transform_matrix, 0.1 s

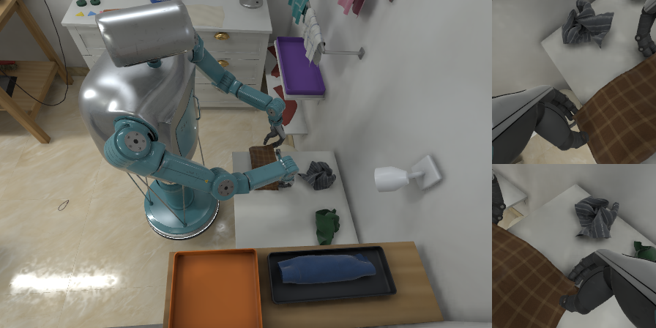R 526 -14 33, -49 3 -87, 86 20 -47, 34, tips 15 22 124, 21 72 125, 4 71 125. L 466 194 32, -42 -24 -87, -86 -21 47, 35, tips 15 -22 124, 21 -72 125, 4 -72 125. Base. Camera 396 -569 1079, -2 51 -86, 98 17 8
right matrix: -0.165 0.858 -0.486 0.526 0.979 0.204 0.027 -0.014 0.122 -0.471 -0.873 0.033; gripper: 0.034; thumb: 0.015 0.022 0.124; index: 0.021 0.072 0.125; middle: 0.004 0.071 0.125
left matrix: 0.299 -0.857 -0.420 0.466 -0.947 -0.212 -0.242 0.194 0.118 0.470 -0.875 0.032; gripper: 0.035; thumb: 0.015 -0.022 0.124; index: 0.021 -0.072 0.125; middle: 0.004 -0.072 0.125
base: 0.000 0.000 0.000

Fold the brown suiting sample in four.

right matrix: -0.166 0.858 -0.486 0.527 0.979 0.204 0.027 -0.014 0.123 -0.471 -0.874 0.034; index: 0.021 0.071 0.125
left matrix: 0.298 -0.857 -0.420 0.467 -0.947 -0.211 -0.242 0.194 0.118 0.470 -0.875 0.034
